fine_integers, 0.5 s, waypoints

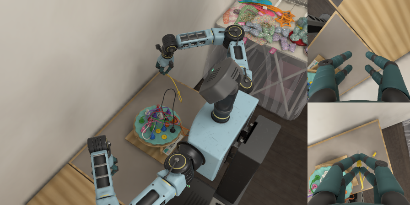R 492 -274 261, 18 -7 -98, -33 -94 0, 0, tips 19 -3 132, 19 7 133, -19 10 133, -19 -6 133. L 363 337 230, 0 0 -100, 68 73 0, 30, tips 18 23 131, 19 -23 131, -19 -23 131, -19 23 131. Base. Camera -99 628 1360, 36 -50 -79, -81 -59 0
49241,-27390,26127,30464,-5250,3011,0,1856,-284,13188,1857,658,13296,-1857,961,13295,-1857,-558,13276,36274,33681,23016,-11495,-29225,-5,2960,1832,2285,13099,1857,-2295,13093,-1857,-2327,13075,-1857,2318,13139,0,0,0

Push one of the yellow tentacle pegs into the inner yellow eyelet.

49514,-24288,30785,31081,4898,1328,0,1856,1959,11800,1857,-2816,10909,-1857,-2577,10926,-1857,2911,10885,36266,33700,23019,-11496,-29226,1,2964,1831,2290,13096,1857,-2305,13088,-1857,-2338,13070,-1857,2328,13133,-4,-5,2
